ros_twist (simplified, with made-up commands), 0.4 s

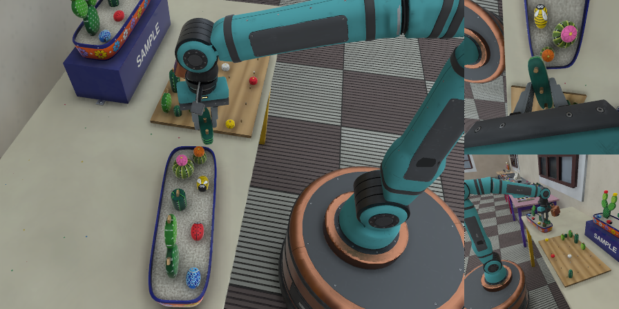R 555 30 900, 0 -1 -100, 94 34 0, 31. Camera 375 655 1583, 11 -61 -78, -98 -18 0

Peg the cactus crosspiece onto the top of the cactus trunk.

twist: {linear: {x: 0.028, y: 0.226, z: 0.038}, angular: {x: 0.00, y: -0.01, z: -0.25}}
gripper: {position: 0.000}
